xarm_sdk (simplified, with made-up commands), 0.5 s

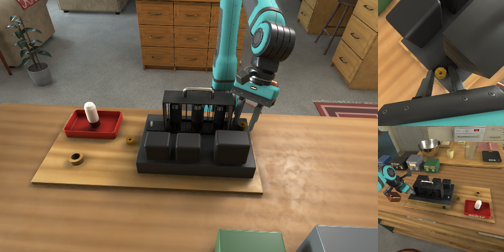R 570 85 80, 36 -15 -92, -39 -92 0, 35. Base. Camera 1117 36 547, -72 -14 -68, -21 98 2
arm.set_servo_cartesian([570.4, 84.8, 80.4, 179.9, -22.8, -22.7])
arm.set_gripper_position(269)
base.move(0.0, 0.0, 0.0)

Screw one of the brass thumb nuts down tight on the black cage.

arm.set_servo_cartesian([573.5, 87.0, 79.3, 179.8, -22.7, -70.4])
arm.set_gripper_position(0)
base.move(-0.1, 0.0, 0.0)
